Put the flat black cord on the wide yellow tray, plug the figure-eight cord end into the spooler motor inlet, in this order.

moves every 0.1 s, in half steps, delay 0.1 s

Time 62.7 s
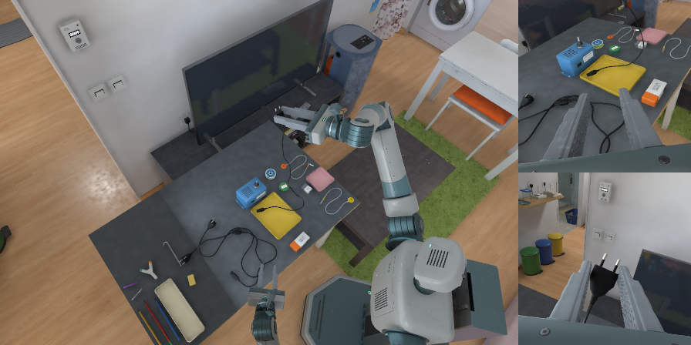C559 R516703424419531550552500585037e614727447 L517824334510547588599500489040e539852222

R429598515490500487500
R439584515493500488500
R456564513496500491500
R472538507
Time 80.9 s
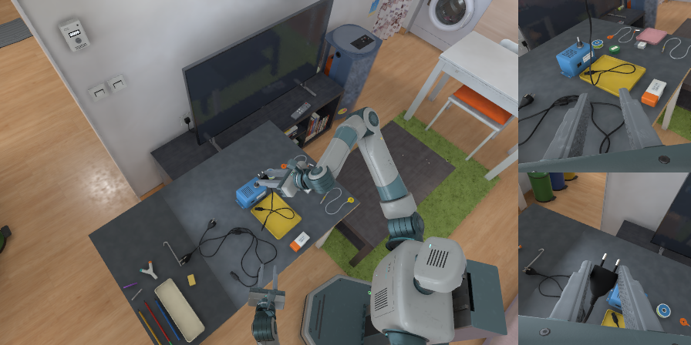C559 R513764400436567538552501586037e604730445 L517824334510547588599500489040e539852222

R571562517492500486500
R547540509
R527522504498500494500
hold
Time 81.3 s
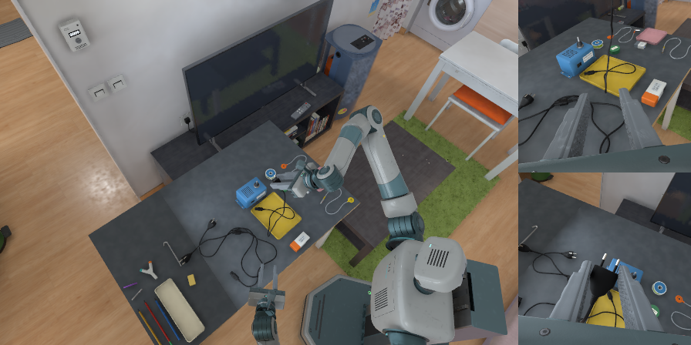C559 R522773403441572535552501585037e608734449 L517824334510547588599500489040e539852222

hold
hold
hold
hold
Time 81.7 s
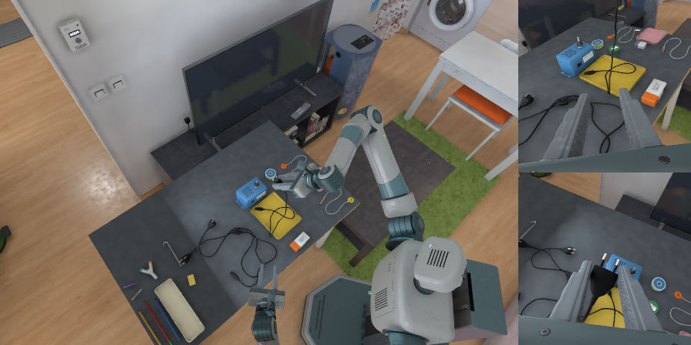C559 R523774403442573535552500585037e609734450 L517824334510547588599500489040e539852222

hold
hold
hold
hold
